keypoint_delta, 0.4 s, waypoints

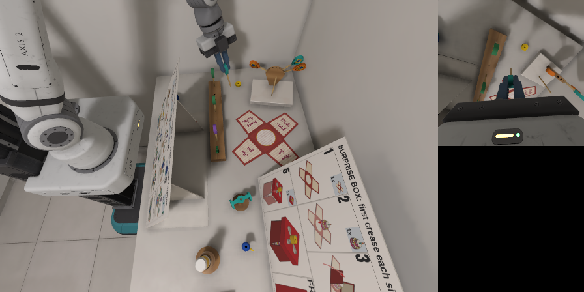R -16 488 537, 22 97 -14, 85 -12 51, 9. Camera 636, -7 90 44, 100 7 0

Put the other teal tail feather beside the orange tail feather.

R520491519562481486540482496
